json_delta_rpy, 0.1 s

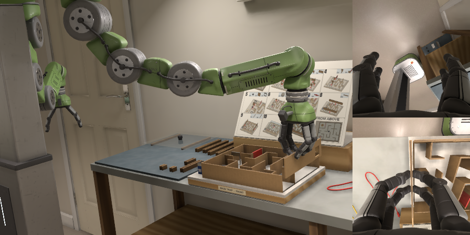R 405 -660 122, -1 3 -100, -1 100 3, 0, tips 18 -6 146, 18 7 146, -18 7 146, -18 -6 146. L 341 465 138, 0 0 -100, 83 -55 0, 126, tips 18 74 147, 18 -74 147, -18 -74 147, -18 74 147. Base. Camera -624 -1189 462, 71 68 -18, 68 -73 -10

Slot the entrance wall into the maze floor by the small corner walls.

{"right": {"position": {"x": 0.4, "y": -0.2, "z": -7.9}}, "left": {"position": {"x": 0.0, "y": 0.4, "z": -0.2}}}
